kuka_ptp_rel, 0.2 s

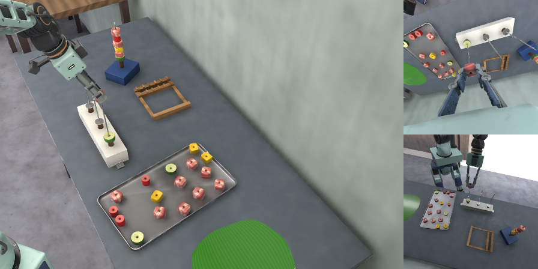R joints -18 18 -9 108 -22 43 64, 548 10 273, 28 -26 -92, 64 76 -1, 28. Torso joints 377. Base. Camera -187 -550 1042, 65 22 -73, 33 -95 1

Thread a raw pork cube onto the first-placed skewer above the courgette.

PTP_REL {A1 -0.33, A2 1.12, A3 -0.29, A4 1.21, A5 -0.67, A6 -2.19, A7 1.24}
GRIP(23.6)
